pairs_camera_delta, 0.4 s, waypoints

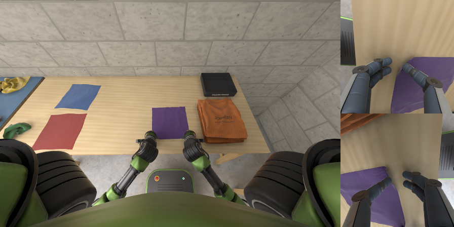R 112 176 766, 0 29 96, -8 95 -29, 23, tips 0 -21 146, 12 20 147, -12 20 147. L -112 178 765, -1 29 96, -10 -95 29, 23, tips 0 21 146, 12 -19 146, -12 -20 147. Base. Head 0 58. Camera 772, 0 -53 -85

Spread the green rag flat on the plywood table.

R: position x=+0 y=+17 z=-26 rotation rx=-6.8 ry=+0.0 rz=+0.0 grip=+1 thumb thumb_x=+0 thumb_y=+0 thumb_z=+0 index index_x=+0 index_y=-1 index_z=+0 | L: position x=+0 y=+17 z=-26 rotation rx=-6.8 ry=+0.1 rz=+0.1 grip=+1 thumb thumb_x=+0 thumb_y=-1 thumb_z=+0 index index_x=+0 index_y=+0 index_z=+0 middle middle_x=+0 middle_y=+1 middle_z=+0 | base forward=+0 left=+0 turn_left=+0.0
